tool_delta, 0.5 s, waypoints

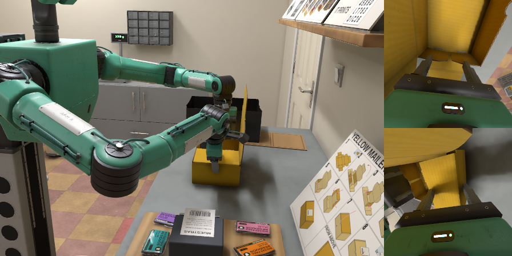R 93 470 1073, 12 84 53, -10 55 -83, 74. L 128 472 1305, 1 100 0, -99 1 14, 79. Base. Camera 565, 1 32 95, 100 -2 0

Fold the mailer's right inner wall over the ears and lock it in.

R498518536461514495467 L499502514498500500501 B500500500
